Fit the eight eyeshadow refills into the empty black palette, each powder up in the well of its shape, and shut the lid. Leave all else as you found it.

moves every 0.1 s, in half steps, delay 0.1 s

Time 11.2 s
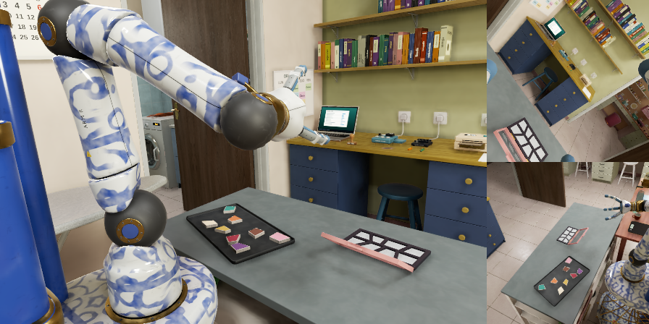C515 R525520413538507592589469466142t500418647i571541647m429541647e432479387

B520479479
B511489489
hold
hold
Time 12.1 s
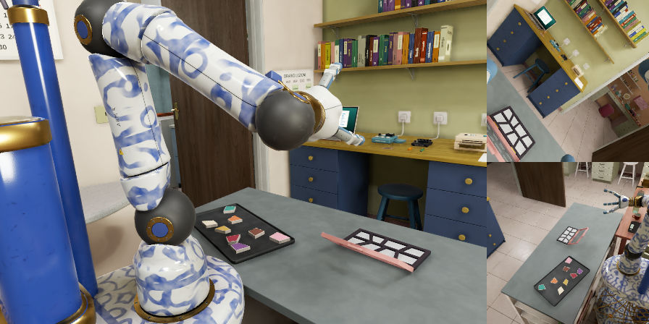C515 R537520409543507590587469461142t500418647i571541647m429541647e446479388

R484520528491500504500t500503500i498499500m502499500
R468536551482500508500t500508500i493496500m507496500
R474524536487500506500t500512500i490494500m510494500
R491508511t500510500i491495500m509495500
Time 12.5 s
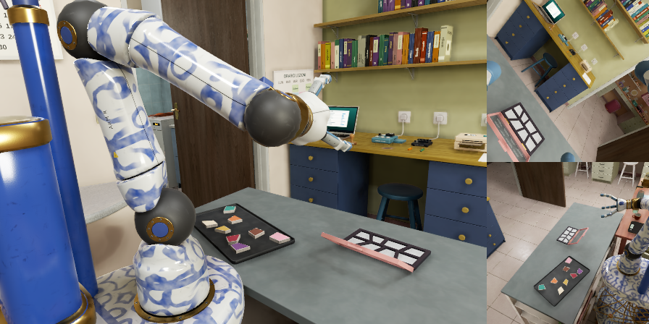C515 R532524415542516589588469464136t500424647i566538647m434538647e439480388

Rt500508500i491495500m509495500
R500500500t500506500i491495500m509495500
Rt500505500i491495500m509495500
Rt500506500i491495500m509495500
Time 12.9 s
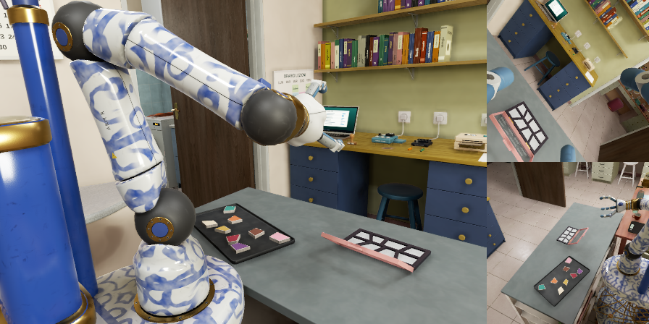C515 R532525416542517589588469464111t500435647i554531647m446531647e437481388

Rt500507500i491495500m509495500
R500500500t500507500i491494500m509494500
R500506507496496502500t500508500i490494500m510494500
R500522523490490508500t500508500i490494500m510494500
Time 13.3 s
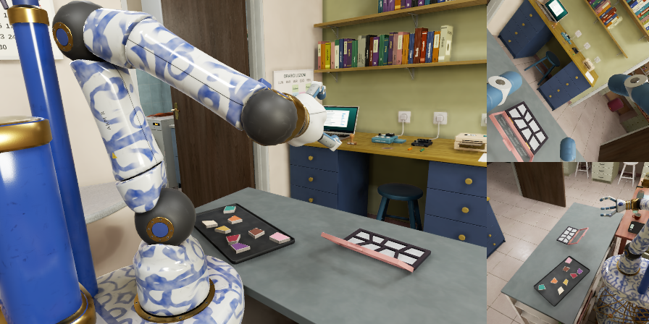C515 R532525416542517589588469465089t500443647i544525647m456525647e437481388

R500540544484482516500t500508500i490494500m510494500
R495558564475474523500t500508500i489494500m511494500e537494492
R487576578466466526500t500510500i495497500m505497500e546494490
R476588588455460525500t500512499i495497499m505497499e557492498
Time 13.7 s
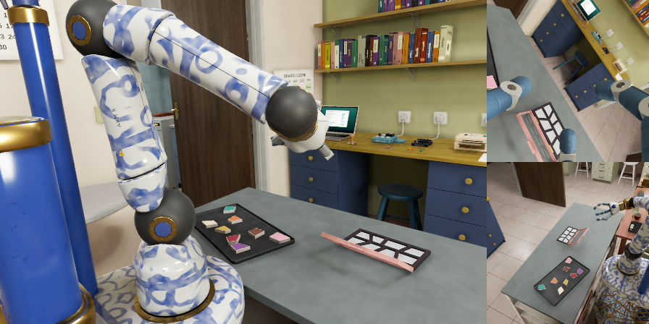C515 R531536427523535591596478484064t500453647i532518647m468518647e443479388

R468596595447454523500t500512499i497498499m503498499e563492511
R461602595443452515500t500504499i492496498m508496498e567496523
R453602596439450506500i499500500m501500500e565500536
R448596597440446495500t500503500i500500501m500500501
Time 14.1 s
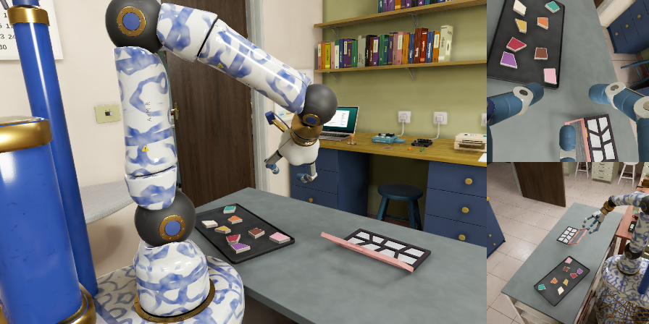C515 R522560447486570570597494525049t500464646i526515646m474515646e457478390

R444588599445444484500t500510498i490494497m510494497
R441580605453444473500t500499500i501500500m499500500
R433568611464444467500t500501501e520512577
R424558613475444464500
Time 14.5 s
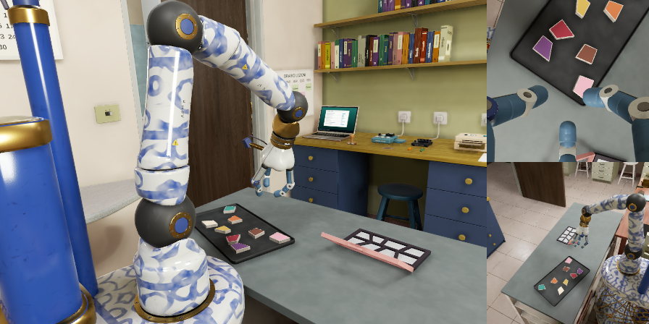C515 R509579469477593527576499565042t500467645i523513645m477513645e469479403

R415552615486446464500
R407542608495452469500
R402534596501456475500
R405526579505462480500
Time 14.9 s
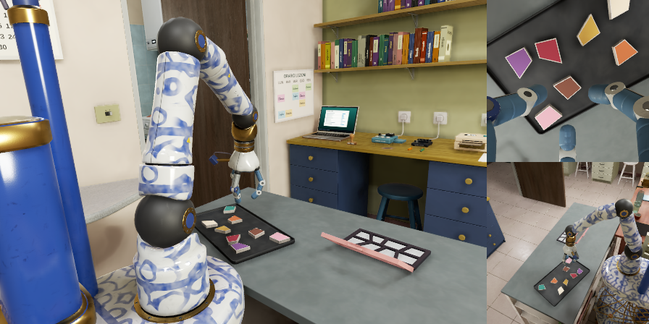C515 R490591493494599511543492590047t500468647i528516646m472516646e468483420

R419520559506470485500
R442512540506478490500
R466506522505488496500
R487502506
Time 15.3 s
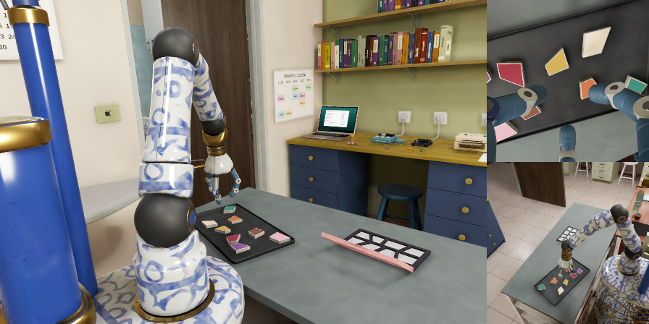C515 R474595505502599514522486596047t500468647i528516646m472516646e464486429

hold
R503500499500500500500
hold
R501504498
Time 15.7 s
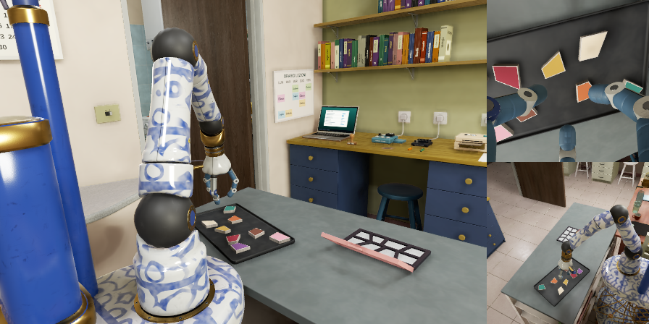C515 R474595505502599515521485597047t500468647i528516646m472516646e463486429

R500522500495500501500
R502546501489500503500
R502564504485500503500
R502568501485500503500
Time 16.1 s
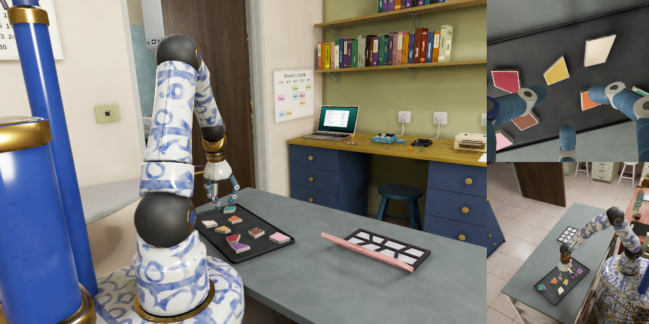C515 R474602505501600509522491597047t500468647i528516646m472516646e464489434

R500556500487500502500
R500542500490500501500
R500522500
hold
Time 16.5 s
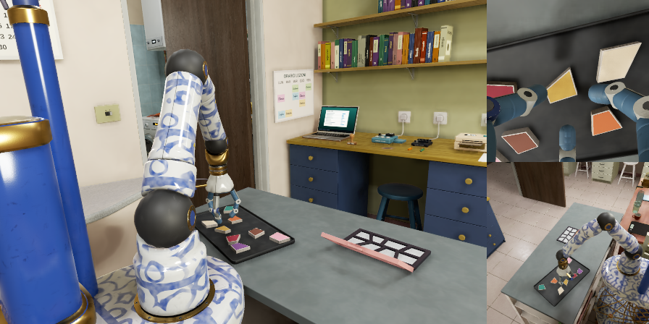C515 R474613505500600499522501598047t500468647i528516646m472516646e466496445

hold
hold
R501522494500498500500t500503500i498499500m502499500
R502544489t500505500i496498500m504498500
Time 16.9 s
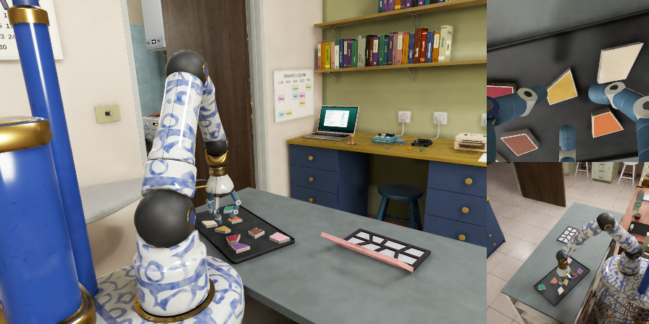C515 R474614505500600500521500598047t500469647i528516646m472516646e466496445

R502540492501498498500t500505500
R500526496t500505500i496498500m504498500
R498514499t500505500i496498500m504498500
Rt500505500
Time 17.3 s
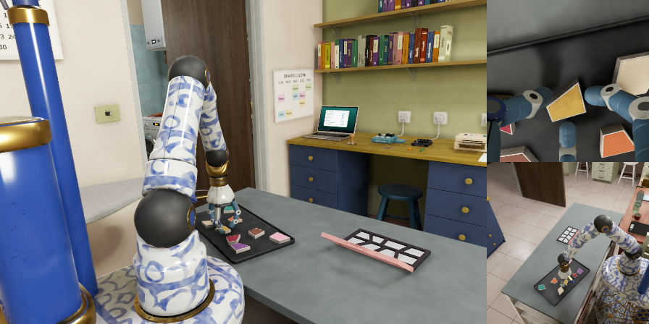C515 R474622503501600500520500598037t500475647i524513646m476513646e466499448

R500502500t500505500i496498500m504498500
Rt500505500i496498500m504498500
Rt500503500i501500500
Rt500503499i497498499m503498499
Rt500503498i496497498m503498498
hold
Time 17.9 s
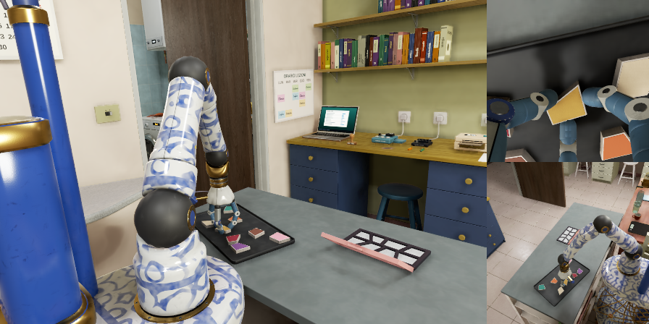C515 R474622504501600500520500598029t500480647i521512647m480512647e466499449

hold
hold
R503492499
R505484499
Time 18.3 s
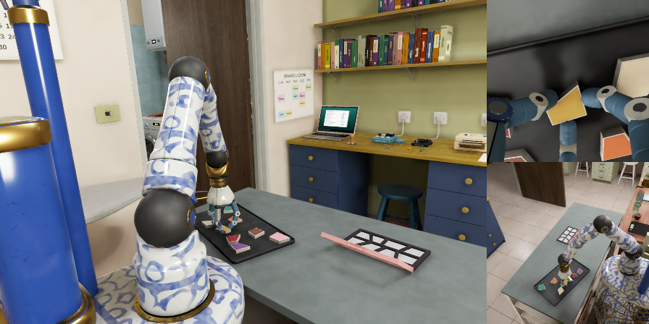C515 R474623504501600500520500598029t500480646i520512646m480512646e466499449

R519476495500506500500
R538470490500514500500
R566466483500524500500
R590468476500532500500
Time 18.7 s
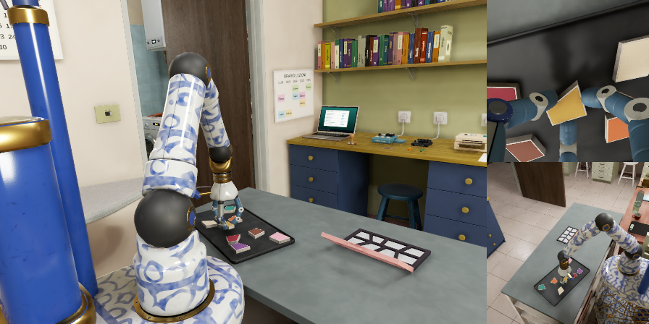C515 R479618502501600500525500597029t500480646i520512646m480512646e468497446

R601474473500536500500
R605480471500536500500
R607486472500536500500
R606490474500536500500
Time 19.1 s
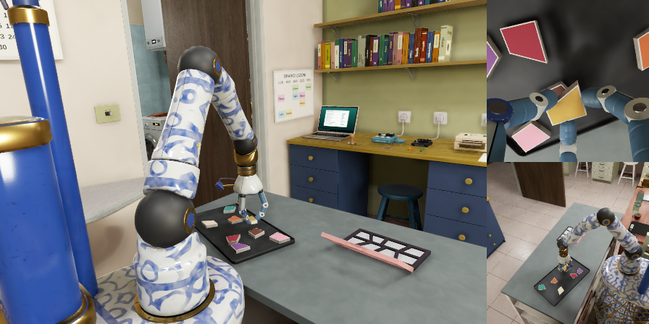C515 R500612497500600500549500587029t500480646i520512646m480512646e475495441

R606492474500538500500
R605494471500538500500
R605496471500536500500
R607498472499536497500
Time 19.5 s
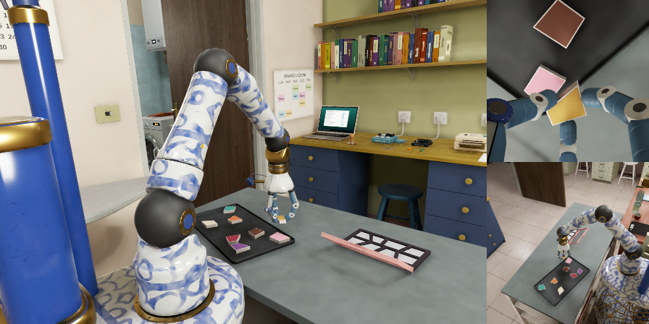C515 R523610491500600500572500569029t500480646i520512646m480512646e484497440

R606500474499536497500
R606500474501536498500
R607502472501538498500
R605504471501536498500
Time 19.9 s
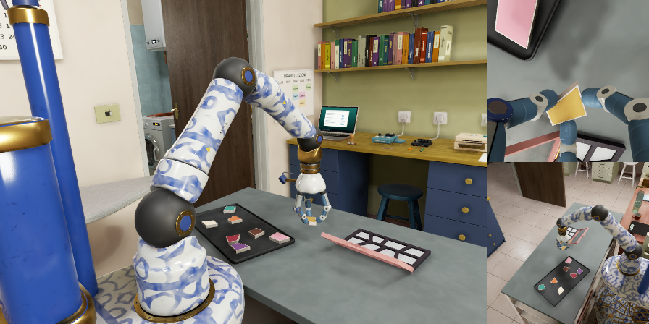C515 R547610485500600500588500547029t500480646i520512646m480512646e494503441

R604508473501536498500
R604510473500536500500
R604512473500536500500
R601514473501536498500i496499499m502497499
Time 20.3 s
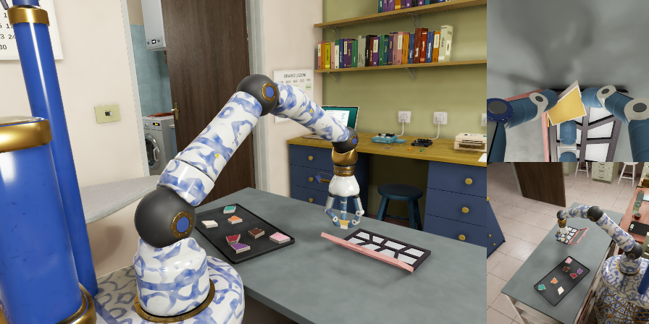C515 R570612479500600500598500520029t500480646i520512646m480512646e507513441

R583516477502530497500
R564518482501522498500
R543518490501516498500
R526520495501512498500
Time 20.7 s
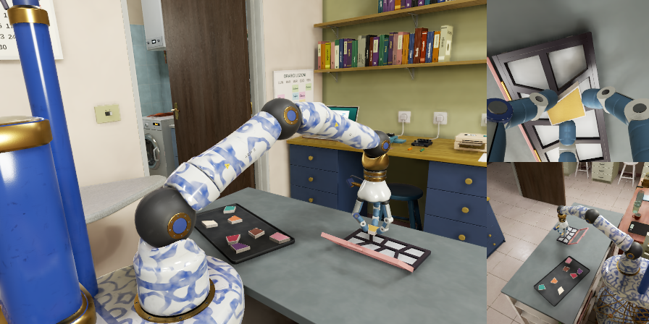C515 R589615473500600500600500497029t500480646i520513646m479511646e519527440

R511512497
hold
Ri497497499m504498499
hold
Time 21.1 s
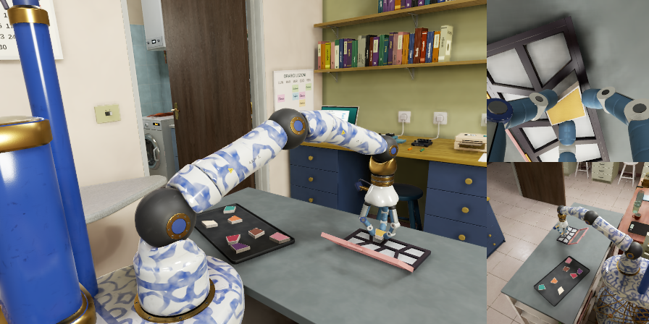C515 R592618473501600500600499492029t500480646i520513646m479511646e521531440

hold
R496502502500494500500
R494504506500490500500
R496502507
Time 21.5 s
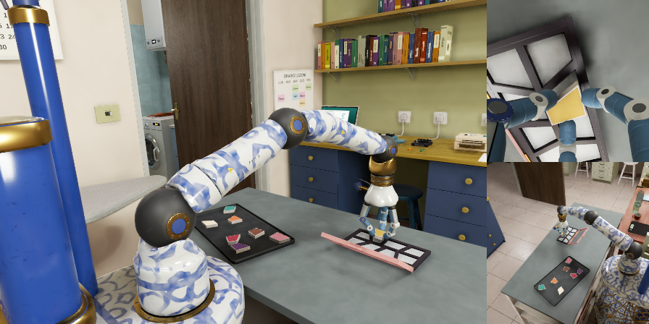C515 R592618473501600500600499493029t500480647i520512646m480512646e521531440

R498500503498498499500
hold
hold
R501508498501502503500t500502499i498498499m502499499
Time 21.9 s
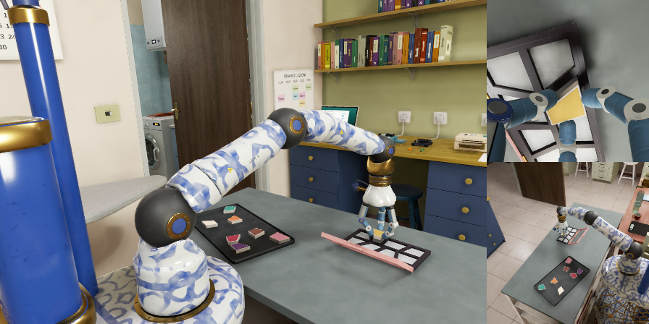C515 R591618474501600499600499497029t500480647i520512646m480512646e520531441

R501516498500504504500t500501500i499499500m501500500
Rt500499500i501500500m499500500
R500502500500502500500t500499500i501501500m499501500
R500498500t500498500i502501500m498501500
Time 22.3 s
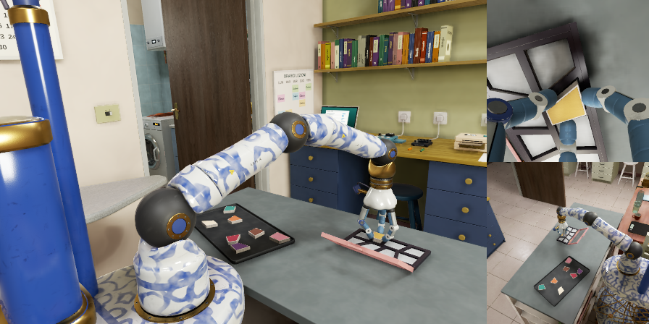C515 R592621474499600499600501495030t500479647i521512647m479512647e522534440

R497494501t500497500i502502500m498501500
R482478503500498500500t500493500i505503500m495503500
R460464509500496500500t500488500i509505500m490505500
R430464517500494500500t500486500i511506500m489506500
